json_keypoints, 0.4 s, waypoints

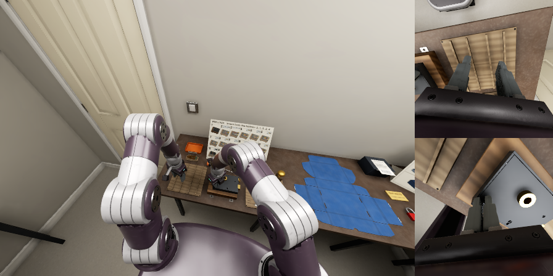R 415 54 976, 0 1 -100, 76 -65 0, 7. L 379 261 1046, 0 -1 -100, 33 94 -1, 46. Base. Camera 24 20 1752, 69 15 -71, 22 -98 0
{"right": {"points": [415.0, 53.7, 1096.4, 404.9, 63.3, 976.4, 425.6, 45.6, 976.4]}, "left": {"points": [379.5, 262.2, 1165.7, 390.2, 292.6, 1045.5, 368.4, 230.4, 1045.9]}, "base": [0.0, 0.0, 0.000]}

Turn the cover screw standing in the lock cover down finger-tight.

{"right": {"points": [413.0, 54.4, 1096.6, 397.4, 67.9, 976.5, 429.2, 40.1, 976.7]}, "left": {"points": [379.0, 262.0, 1165.8, 389.8, 292.5, 1045.7, 368.0, 230.3, 1046.0]}}
